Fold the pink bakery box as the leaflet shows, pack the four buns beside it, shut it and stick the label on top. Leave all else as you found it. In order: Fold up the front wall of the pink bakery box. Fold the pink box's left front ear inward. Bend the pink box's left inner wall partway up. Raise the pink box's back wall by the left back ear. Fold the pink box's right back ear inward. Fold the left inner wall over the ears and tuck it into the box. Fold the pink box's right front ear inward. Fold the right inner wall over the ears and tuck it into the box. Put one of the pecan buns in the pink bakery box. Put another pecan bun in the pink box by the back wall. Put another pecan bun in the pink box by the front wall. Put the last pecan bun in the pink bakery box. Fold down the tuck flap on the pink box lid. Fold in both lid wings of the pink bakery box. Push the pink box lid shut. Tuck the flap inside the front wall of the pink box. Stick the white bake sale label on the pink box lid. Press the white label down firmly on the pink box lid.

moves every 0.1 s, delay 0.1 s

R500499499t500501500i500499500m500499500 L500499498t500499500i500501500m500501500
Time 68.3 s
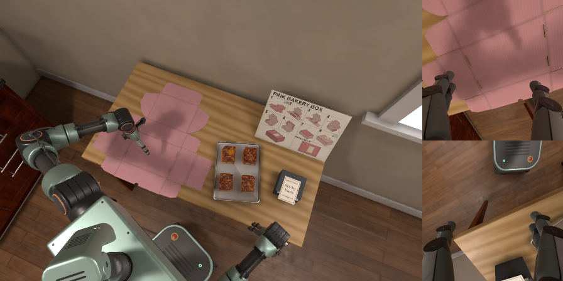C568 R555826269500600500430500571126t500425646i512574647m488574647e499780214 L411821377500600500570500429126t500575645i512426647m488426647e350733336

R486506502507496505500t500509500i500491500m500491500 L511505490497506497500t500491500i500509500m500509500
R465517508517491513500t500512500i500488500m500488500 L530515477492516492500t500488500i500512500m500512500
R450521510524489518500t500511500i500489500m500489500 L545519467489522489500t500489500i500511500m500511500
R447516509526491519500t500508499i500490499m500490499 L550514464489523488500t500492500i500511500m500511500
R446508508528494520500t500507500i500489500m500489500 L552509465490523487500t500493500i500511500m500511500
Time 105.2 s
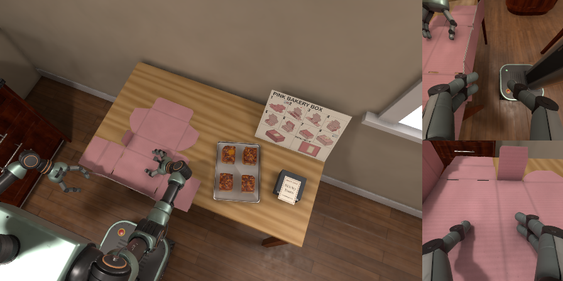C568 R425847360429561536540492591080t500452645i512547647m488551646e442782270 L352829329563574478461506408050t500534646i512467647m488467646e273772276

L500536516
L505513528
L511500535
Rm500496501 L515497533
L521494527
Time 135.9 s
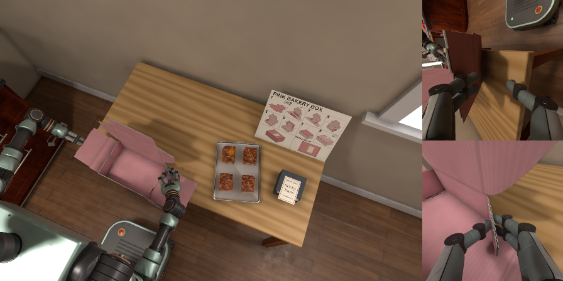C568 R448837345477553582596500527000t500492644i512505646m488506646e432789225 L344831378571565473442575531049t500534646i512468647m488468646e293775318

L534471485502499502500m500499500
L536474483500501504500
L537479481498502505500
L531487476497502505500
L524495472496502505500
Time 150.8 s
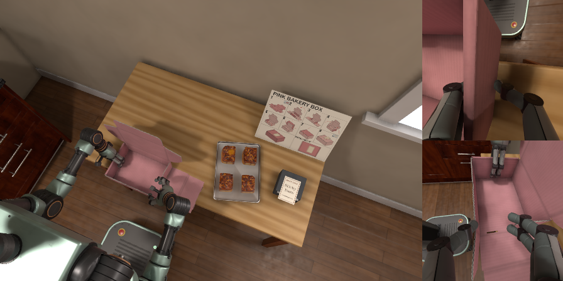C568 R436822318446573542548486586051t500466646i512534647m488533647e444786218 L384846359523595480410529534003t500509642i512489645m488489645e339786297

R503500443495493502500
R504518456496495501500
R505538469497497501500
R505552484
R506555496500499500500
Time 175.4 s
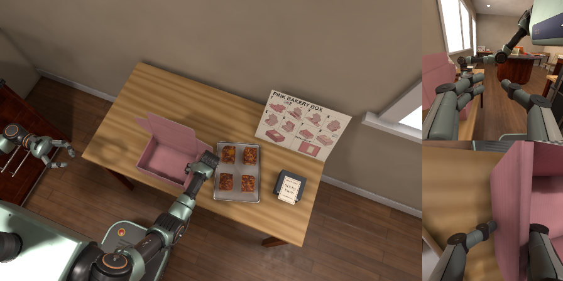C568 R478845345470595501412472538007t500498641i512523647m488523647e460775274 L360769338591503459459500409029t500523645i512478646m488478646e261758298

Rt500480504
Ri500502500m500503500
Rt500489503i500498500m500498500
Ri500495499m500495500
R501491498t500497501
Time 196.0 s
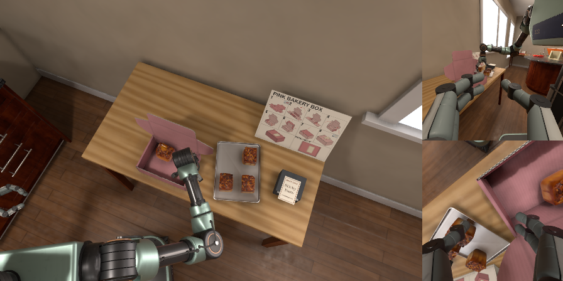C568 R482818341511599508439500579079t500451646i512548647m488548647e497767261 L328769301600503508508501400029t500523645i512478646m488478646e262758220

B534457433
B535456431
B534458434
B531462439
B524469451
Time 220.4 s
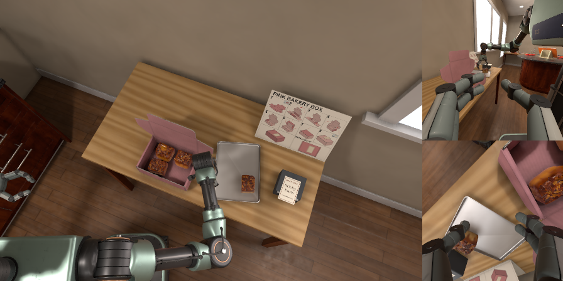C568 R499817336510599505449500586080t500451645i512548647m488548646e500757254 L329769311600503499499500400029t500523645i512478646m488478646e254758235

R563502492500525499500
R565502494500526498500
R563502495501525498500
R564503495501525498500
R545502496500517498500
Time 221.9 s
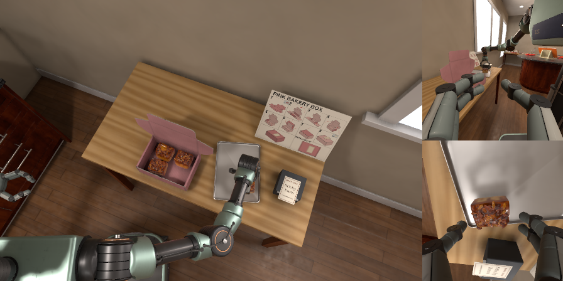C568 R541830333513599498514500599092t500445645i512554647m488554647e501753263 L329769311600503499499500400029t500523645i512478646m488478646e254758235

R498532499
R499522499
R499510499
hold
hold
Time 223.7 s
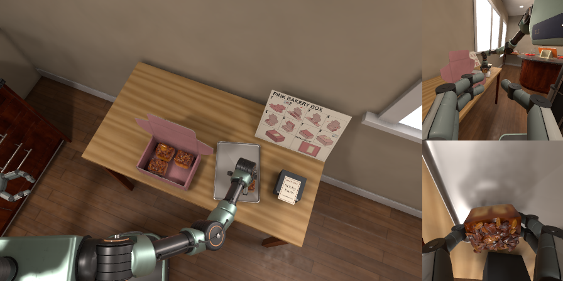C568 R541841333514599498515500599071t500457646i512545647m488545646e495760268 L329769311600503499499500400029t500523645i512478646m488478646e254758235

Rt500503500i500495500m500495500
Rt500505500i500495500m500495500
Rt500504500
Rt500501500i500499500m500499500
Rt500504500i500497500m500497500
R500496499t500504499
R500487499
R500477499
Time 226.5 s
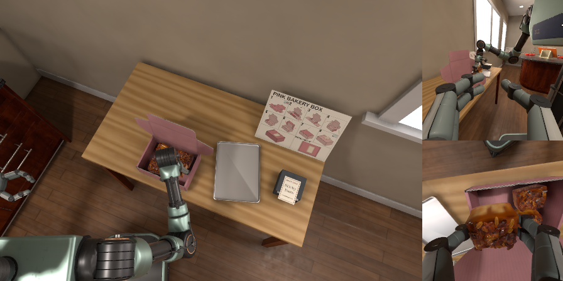C568 R458814343505599512409500541059t500461646i512537647m488537647e468782261 L328769311600503499499500400029t500523645i512478646m488478646e254758235

hold
hold
hold
hold
R500500499
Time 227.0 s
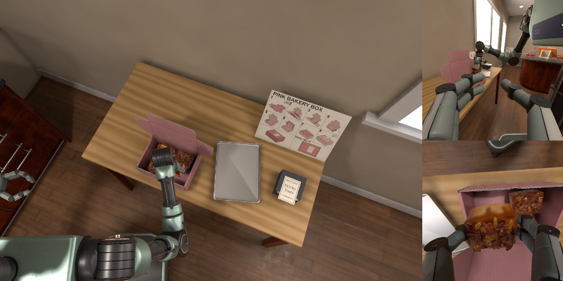C568 R456815343505599512407500538059t500461646i512537647m488538647e464783262 L329769311600503499499500400029t500523645i512478646m488478646e254758235

hold
hold
R500512499
R499525499
R499531499
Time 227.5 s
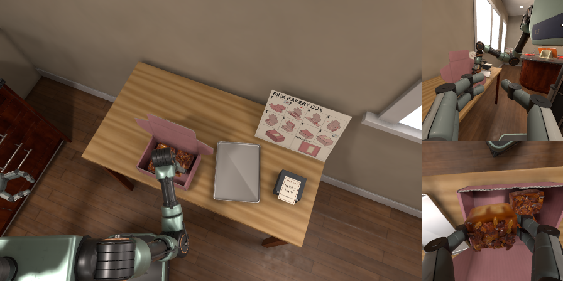C568 R456817343505599512407500538059t500461646i512537647m488538647e464783261 L329769311600503499499500400029t500523645i512478646m488478646e254758235

R500531500501500500500
R500530499
R500530499
R500523499
R501516499
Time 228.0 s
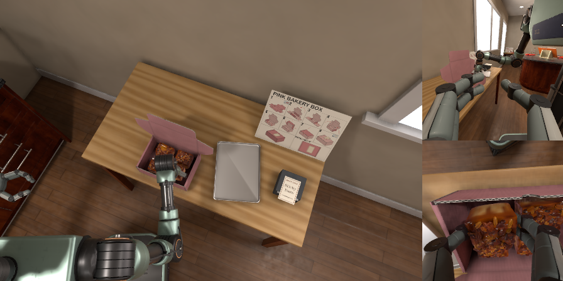C568 R456834344505599513407500538059t500461646i512537647m488538647e458786257 L329769311600503499499500400029t500523645i512478646m488478646e254758235

R501513499
R500512499
R500507499
hold
hold
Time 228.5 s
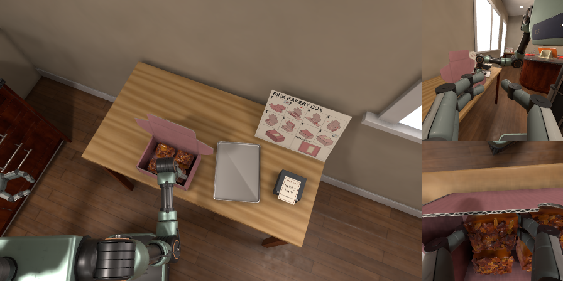C568 R456841344505599513407500538059t500461646i512537647m488538647e457786257 L328769311600503499499500400029t500523645i512478646m488478646e254758235

Rt500501500i500500499 L503502520500499500500
R501497499t500496500i500504500m500503500 L506504541
R501482500t500492500i500509500m500508500 L509504551499499500500
R501465500t500491499i500510500m500509499 L510504551498498501500
R500455500t500492499m500508499 L509504550
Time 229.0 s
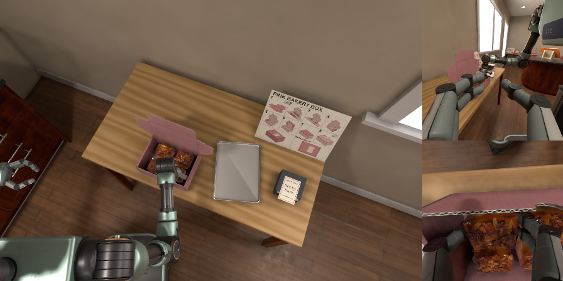C568 R456839343505599513407500538066t500457646i512541647m488541647e457786257 L330771325600503500500500400029t500523645i512478646m488478646e267773246

R499456499500502501500t500496500 L507504547500498500500
R492465504498510509500t500499500m500502500 L507505548500497500500
R486476509497519517500 L506505546
R483481512495524521500 L505502529499499501500
R483482512493524522500
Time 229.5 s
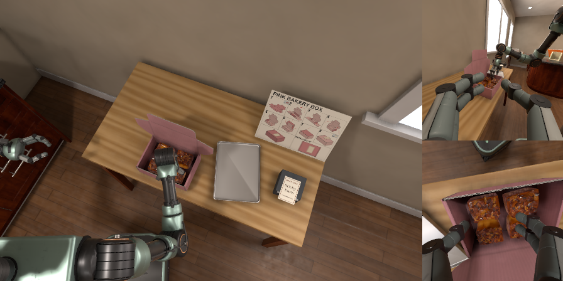C568 R453819346495599511414490551080t500451645i512548646m488548646e464783263 L334774352600503503503498400029t500523645i512478646m488478646e285778271

R482481509492523521500 L500499498
R481481505490524521500
R481485497488523520500
R479488487486523520500
R476489471485521520500
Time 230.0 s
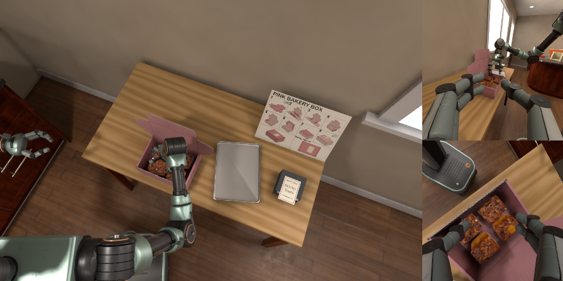C568 R442810349461592504453476585080t500451645i512548646m488548647e471778270 L335774355600504503503497400029t500523645i512478646m488478646e286778274

R474487459484520520500
R472485451481520520500
R473485455481517517500
R482490471487510511500
hold
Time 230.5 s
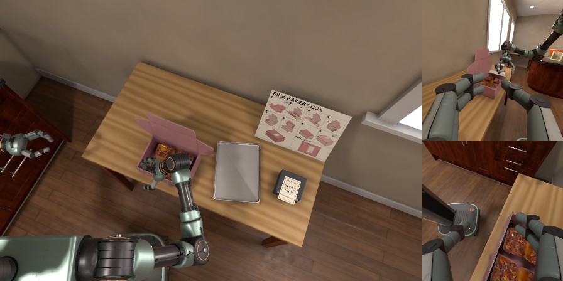C568 R427803329432574498493497600080t500451645i512548646m488548647e483774254 L335774354600504503503497400029t500523645i512478646m488478646e286778274

R499499499
R500500500500500501500
hold
hold
hold
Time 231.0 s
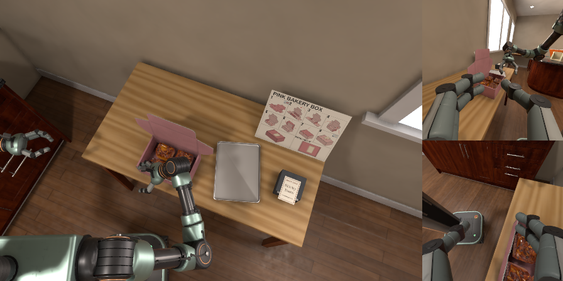C568 R426802327429570497496500600080t500451645i512548646m488548647e485773252 L335774355600504503503497400029t500523645i512478646m488478646e286778274

hold
L499499500
L498499500
hold
hold
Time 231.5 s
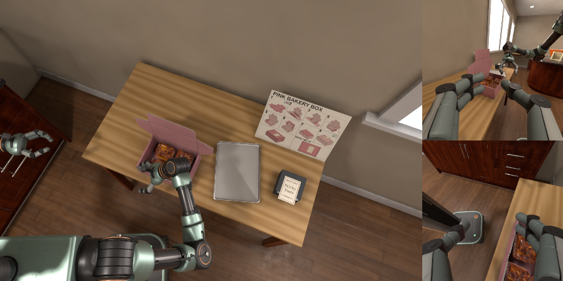C568 R426802327429570497496500600080t500451645i512548646m488548647e485773252 L334774355600504503503497400029t500523645i512478646m488478646e286777274

L500499499
hold
B502498496
B509493485
B519486469
B529479454
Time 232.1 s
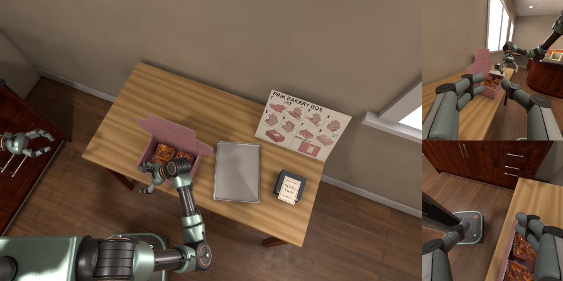C568 R428802327429571498498500600080t500451645i512548646m488548647e486773251 L337774356600503502502497400029t500523645i512478646m488478646e288777277

B537472441
B541468435
R502500500 B542466430
B541467431
B538469435
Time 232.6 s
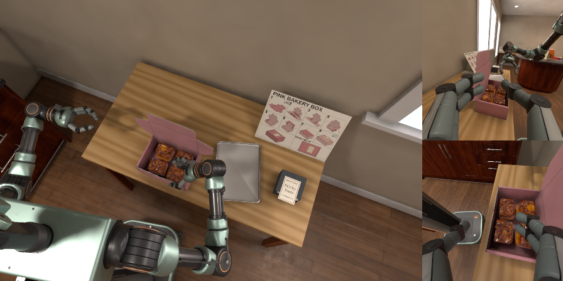C568 R464803334430570513519501598080t500451645i512548646m488548647e503773246 L381774383598504480480497402029t500523645i512478646m488478646e316777314

B533474445
B525481457
R497498498 B517488472
B506495488
hold
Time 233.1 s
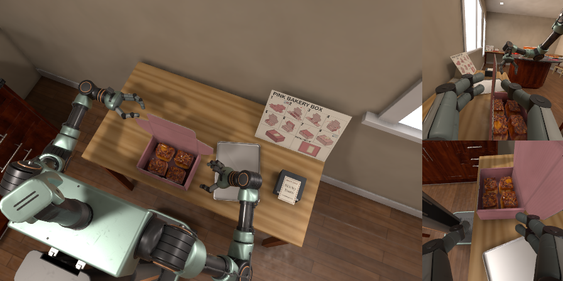C568 R495803331434570526537501593080t500451645i512548646m488548647e517773238 L424774394592504462462497408029t500523645i512478646m488478646e345777340

hold
hold
hold
hold
hold
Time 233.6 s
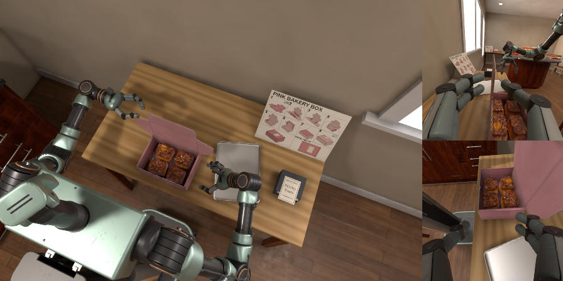C568 R494802330434571527538500593080t500451645i512548646m488548647e517773238 L422774393592504462462497408029t500523645i512478646m488478646e346777340

hold
hold
hold
R514494506t500505500i500495500m500496500 L511499494t500496500i500504500m500503500
R530489514500501500500t500513500i500488500m500488500 L524499489t500495500m500504500
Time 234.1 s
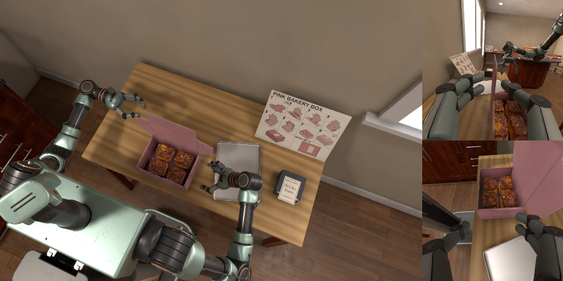C568 R494802330434570527538500593080t500451645i512548646m488548647e517773238 L423774394592504462462497408029t500523645i512478646m488478646e346777340

R536488521501502500500i500488500m500488500 L531499486499500500500i500505500
R533490524501502499500t500511500i500488500m500488500 L529499486t500495500i500505500m500504500
R523493529501503499500t500511500i500488500m500488500 L516499490t500495500i500505500m500504500
R513494534501503499500t500511500i500488500m500488500 L504499496i500505500
R500494537501503499500t500511500i500489500m500488500 Lt500495500i500505500m500504500
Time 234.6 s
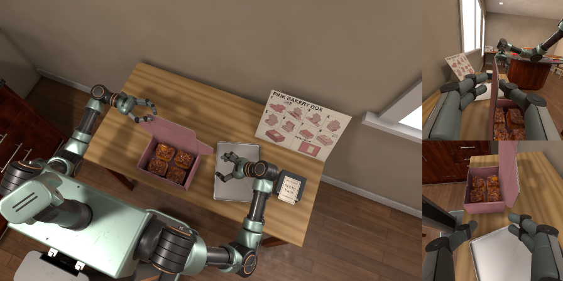C568 R511798342435570529541499591050t500466645i512533647m488533647e522772251 L436774388592503462462496408016t500516645i512484646m488483646e355781336

R492493537501503499500t500507499i500495499m500494499 Lt500495500i500505500m500504500
R492495523t500502500i500498500m500497500 Lt500495500i500505500
Rt500506499i500495499m500495499 Lt500495500i500505500m500504500
R500499498t500515495i500488497m500489497 Lt500495500i500505500m500504501
Rt500502500i500498500m500498500 L499498496502500499500t500499500i500505500
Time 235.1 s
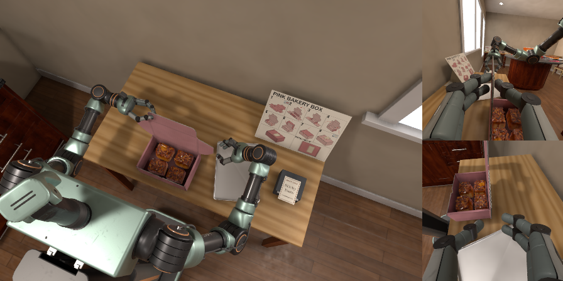C568 R509796357437571532544498590029t500477645i512523646m488523646e516775267 L435774389592503462462496408004t500510646i512491647m488488646e355781336

Rt500496501i500502501m500502501 L496500491512500495500t500501500i500500499m500505500
Rt500492503 L494501486522500491500t500498499i500502499m500503499
L492502483526500489500t500486494i500509496m500508496
L492503483527500489500t500477488i500518492m500515493
L493506485528500489500t500471482i500526487m500520489
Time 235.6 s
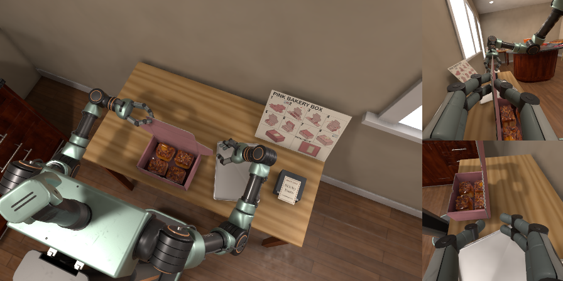C568 R509796356437571532544498590026t500478645i512521646m488521646e516775267 L434774383593503463463525410000t500509646i512491647m488494646e351783331

L494508487528500488500i500527486
L495511489527500489500m500518490
L495513490528500489500i500528485
L495515492529500489500
L496517493528500490500
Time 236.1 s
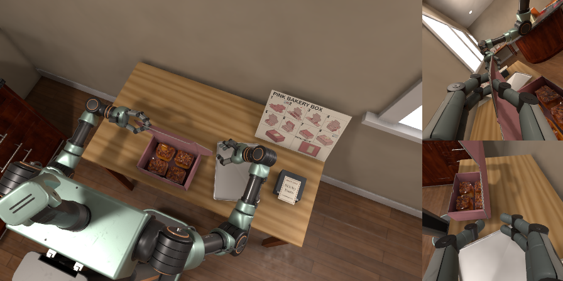C568 R509796356437571532544498590026t500478645i512521646m488521646e516775267 L431777376593501464474572436000t500506645i512490647m488495645e346784324

L497518494527500490500
L497518495527500489500
L497518496528500489500i500525486m500520489
L498519497527500490500
L499522500527500490500
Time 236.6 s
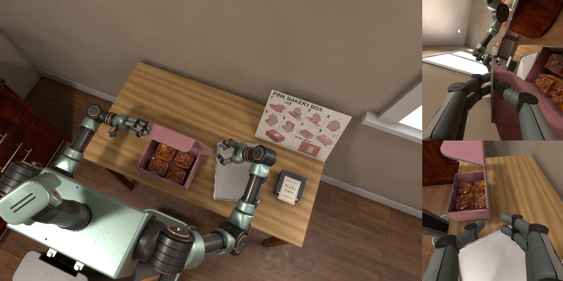C568 R509796356437571532544498590026t500478645i512521646m488521646e516775267 L430785373594500465493598481000t500506645i512492647m488493646e345786320

L500524503527500489500
L502525507527500489500t500475484i500524487m500523488
L503524510524500491500
L502516507515500495500i500522488m500525487
L500506502503500500500
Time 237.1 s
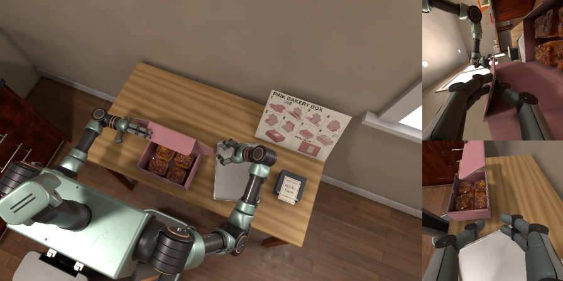C568 R509796356437571532544498590026t500478645i512521646m488521646e516775267 L430796375594498465513595529000t500506645i512494646m488490646e350786322

L497492495487500507500i500520489m500528486
L495481490474500512500
L495477492467500515500
L497477496466500515500m500525487
L499477500466500514500
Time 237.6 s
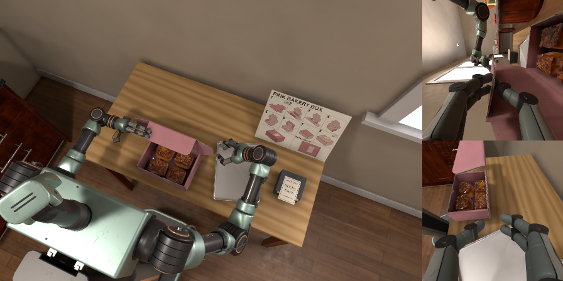C568 R509796356437570532544498590026t500478645i512521646m488521646e516775267 L430790373594500465502600504000t500506645i512494646m488492646e347786319

L500478502468500513500
L500486501481501508500
Li500523487m500522488
L499499499499500500500
hold
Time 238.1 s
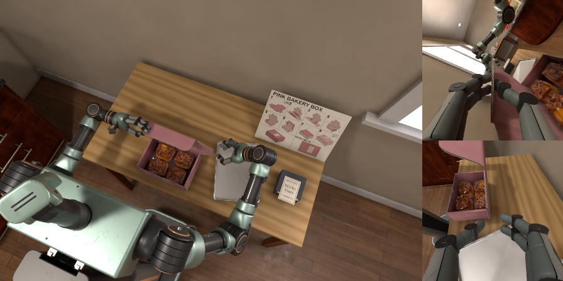C568 R510796356437571532544498590026t500478645i512521646m488521646e516775267 L430783374593502464484592464000t500507645i512493647m488493646e345785321

Lt500480489i500518492m500516492
L499499499t500493497i500506498m500506498
Lt500501500i500499500m500499500
L499499499t500502500i500498500m500498500
Lt500503499i500497499m500497499
Lt500503499i500496499m500496499
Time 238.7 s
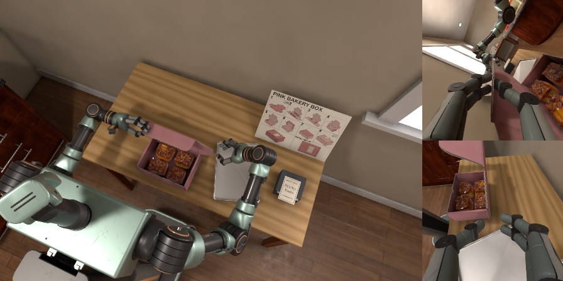C568 R509796356437571532544498590026t500478645i512521646m488521646e516775267 L430783374594501465485592463001t500509646i512491647m488491646e345785321

Lt500512499i500488499m500488500
Lt500511500i500489500
Lm500492501
Lt500504501
L498499500
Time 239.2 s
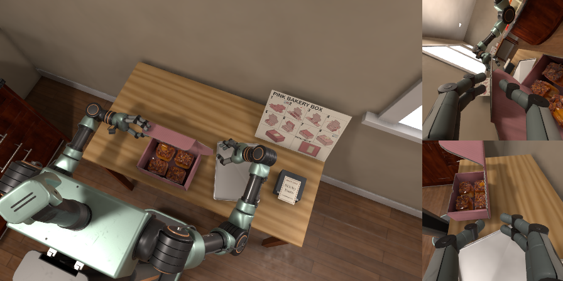C568 R509796356437571532544498590026t500478645i512521646m488521646e516775267 L430783374594501465485592463024t500521645i512480646m488480646e345785321

L488499504
L478499508
L473499510
L472499511498500501500
L476498515493499510500
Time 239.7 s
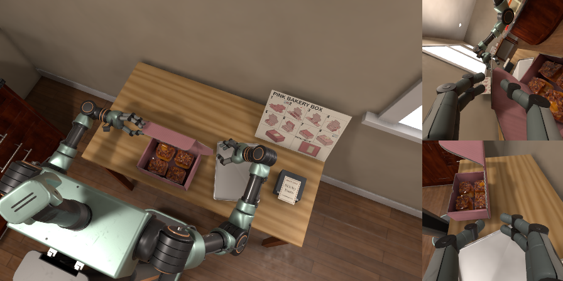C568 R509796356437570532544498590026t500478645i512521646m488521646e516775267 L422782377594502465485592463027t500523646i512479647m488480646e338783323

L480498520487498519500
L482497524484496524500
L483497524483494525500
L483497523484492525500
L484499521484491524500
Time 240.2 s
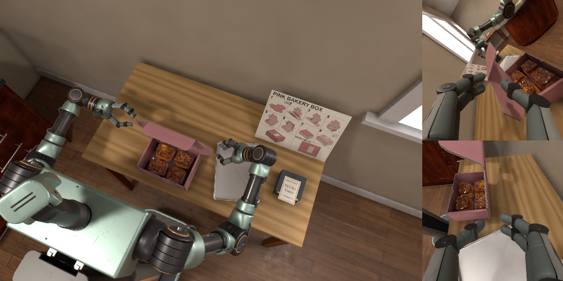C568 R509796356437571532544498590026t500478645i512521646m488521646e516775267 L411782388591524467460572443027t500523646i512479647m488480646e330776333

L486502518485490523500
L488507515485488523500
L493513511486487523500
L498519506487486523500
L501523503487484522500
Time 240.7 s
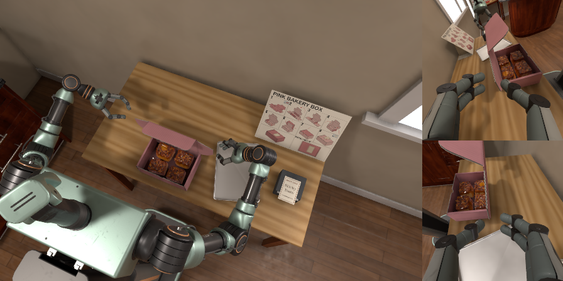C568 R509796356437571532544498590026t500478645i512521646m488521646e516775267 L404786398580553473451532419027t500523646i512479647m488480646e330771341

L501523501489484520500
L501514500494490513500
hold
hold
hold
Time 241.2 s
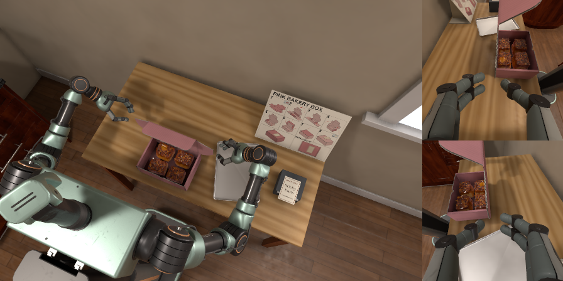C568 R509796356437571532544498590026t500478645i512521646m488521646e516775267 L404796400567571479465506407027t500523646i512479647m488480646e336774340

hold
hold
L500499498
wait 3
R489504501501500499500t500505500i500496500m500495500 L510503494t500494500i500505500m500504500
R479508504501499499500 L521508490
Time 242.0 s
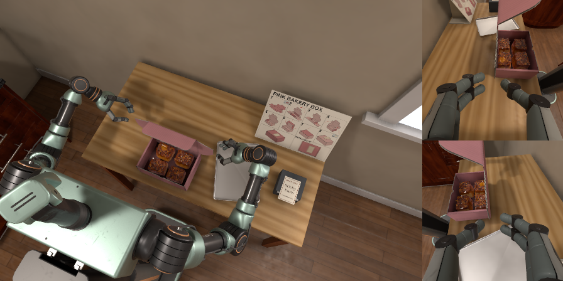C568 R509796356437571532544498590026t500478645i512521646m488521646e516775267 L404796399568571479464506407027t500523646i512479647m488480646e336774340

R474510505501499499500t500505500i500496500 L525510488500501500500t500494500i500505500m500504500
R477509504502499499500t500505500i500496500m500495500 L523509489t500494500i500505500m500504500
R485506502t500505500i500496500m500495500 L514505492t500495500i500505500m500504500
Rt500505500i500496500m500495500 L504501496t500494500i500505500m500504500
Rt500505500i500496500m500495500 Lt500494500i500505500m500504500
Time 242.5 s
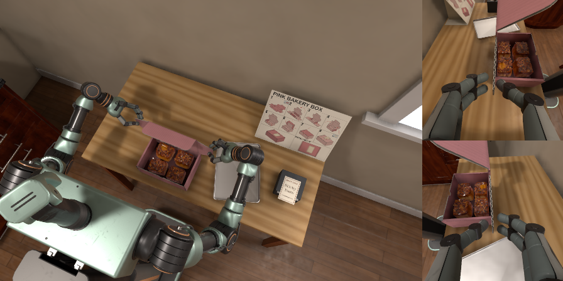C568 R499801359438571533543495590013t500485646i512515646m488514647e507780268 L415800395567571478464506407012t500514646i512486647m488485646e346780336

Rt500505500i500496500m500495500 Lt500495500i500505500m500504500
Rt500505500i500495500m500495500 Lt500495500i500505500m500504500
Rt500505500i500495500m500495500 Lt500499500i500505500m500504500
Ri500495500m500501500 L500499499i500500499m500504500
R499499498500501501500t500502499i500499500m500498499 L500499498500499500500i500500499m500505500
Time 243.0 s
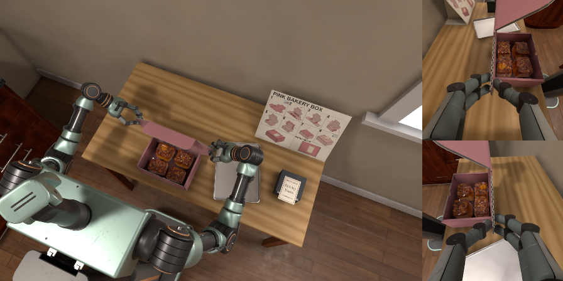C568 R499800359438571533543495590001t500492646i512510647m488509647e507780268 L415800395567571478464506407001t500508646i512491647m488490646e346780336

R496499495498506502500t500507496i500496498m500494497 L499500494498494500500t500492497i500505498m500503499
R493500491497512504500t500512493i500491495m500488495 L498500488495487500500t500486494i500510497m500506497
R491500488497516505500t500515492i500489494m500486494 L497500484493484499500t500482491i500513495m500510495
R490499488497516505500t500514493i500490495 L498500483493484498500t500484492m500512494
R490499489496516506500i500491496 L499500484493484498500t500485492
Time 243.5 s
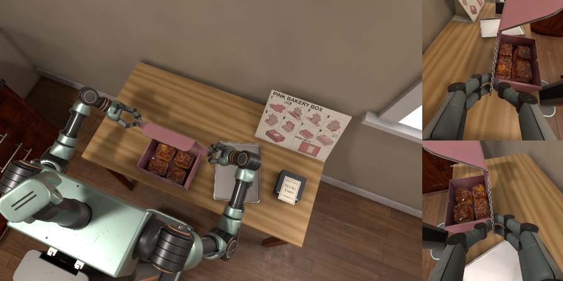C568 R497801356440569540556501583000t500493645i512508646m488509647e507781260 L414801391570570484478500402000t500506646i512492647m488491647e341781331

R490499490496516507500 L500499485492483498500
R488499492496516506500 L502500486492483499500t500486493
R486499494496516506500 L504499486492484499500
R486500495495516506500 L506500485492484499500
R486500495495516506500 L506500486492484500500
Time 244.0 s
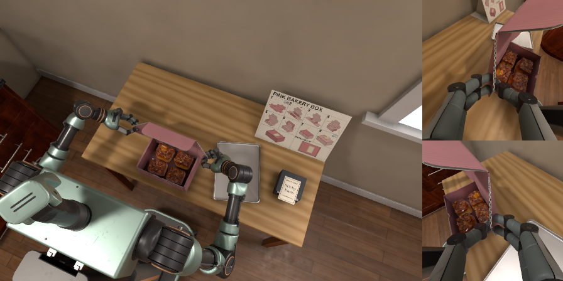C568 R492801351447567551577513563000t500493645i512508646m488509646e505782247 L414801385574567498508487401000t500506646i512492647m488491646e332782320

R486500495495516507500 L507500486492484499500
R486501496496516507500 L507501487492485499500
R486501498495516507500 L508501488492485499500
R487501500494515507500 L508501490491485499500i500513495m500510496
R487500502494515508500 L510501491491485499500
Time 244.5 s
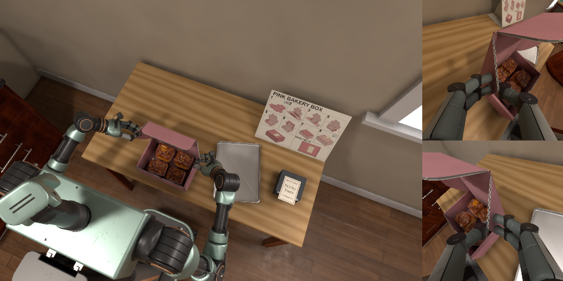C568 R486801349456567560589526536000t500492645i512508645m488508646e495784240 L417800378574567510536474410000t500507646i512492646m488492646e333784308

R488501503495515508500 L510501492491485499500
R488501503495516508500i500493497 L511501491490485499500
R488501502495516508500 L511502491489485499500
R488502502495515508500 L511502491489485498500
R488503501495514509500 L511503490490487497500
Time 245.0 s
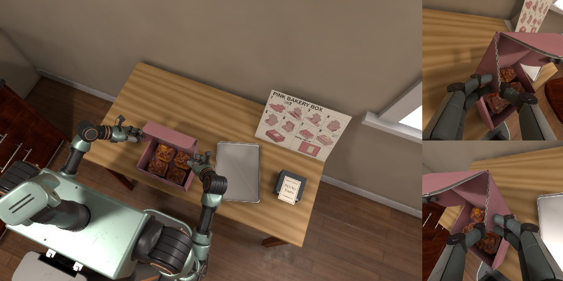C568 R480800350465568565591540507000t500491646i512508645m488509646e478788241 L421800375570568521559461430000t500508647i512491646m488490646e345788297

R487506497499512507500 L508506486494490496500
R487510491503508504500 L504510482498493495500
R489515485506504501500 L500516479503497494500
R490520483508501499500 L498520478506500494500
R491523483509500498500t500517491i500492498 L497523480507501495500
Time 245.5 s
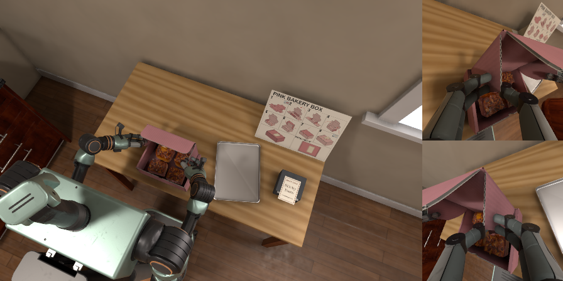C568 R475803347475564573589545491002t500491646i512509645m488511647e459786234 L422803369569564534569456443003t500509647i512490647m488488647e353786279

R492524485510500498500 L497525482507501494500
R492526487511499498500 L498527483508502494500
R493528488511499498500 L498529485509502494500
R495529490511499498500 L499530488509502493500
R497528493511498496500 L498530491510503494500
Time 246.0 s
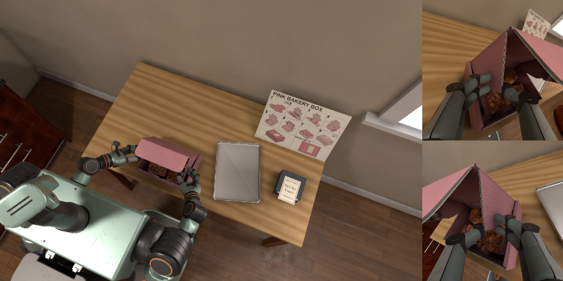C568 R471813338480550584592538499002t500491646i512510646m488511648e450777217 L419813360574550546566462435003t500509646i512489647m488488647e347778261

R501520495508496493500 L496521496510505499500
R504511497505494490500m500483493 L495513500509507504500m500515494
R503504500502495493500 L498507502506506504500
R501501501
hold
